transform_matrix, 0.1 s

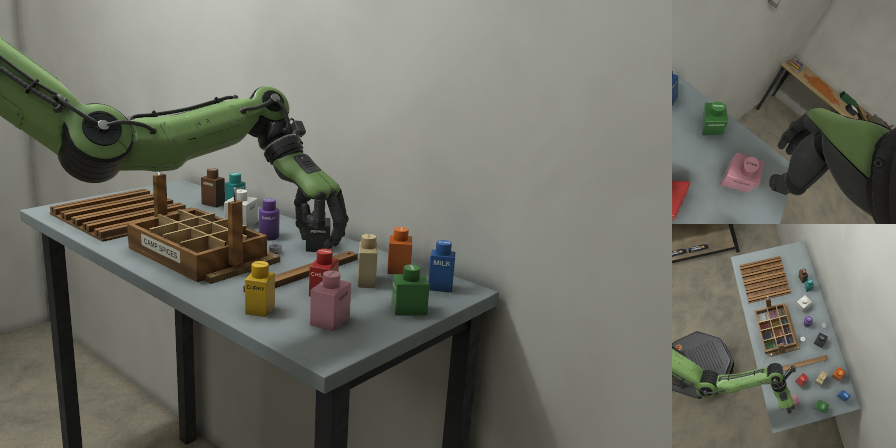R 472 -615 164, -1 -4 -100, -12 -99 4, 40, tips 15 19 124, 24 74 126, 6 74 126, -10 40 66. Base. Camera -470 -1215 557, 81 49 -32, 53 -85 4
matrix: 0.992 -0.124 -0.011 0.472 -0.125 -0.991 -0.044 -0.615 -0.006 0.045 -0.999 0.164; gripper: 0.040; thumb: 0.015 0.019 0.124; index: 0.024 0.074 0.126; middle: 0.006 0.074 0.126; ring: -0.010 0.040 0.066
base: 0.000 0.000 0.000

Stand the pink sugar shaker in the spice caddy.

matrix: 1.000 0.015 -0.021 0.492 0.015 -0.999 -0.038 -0.624 -0.022 0.037 -0.999 0.157; gripper: 0.041; ring: -0.010 0.041 0.065
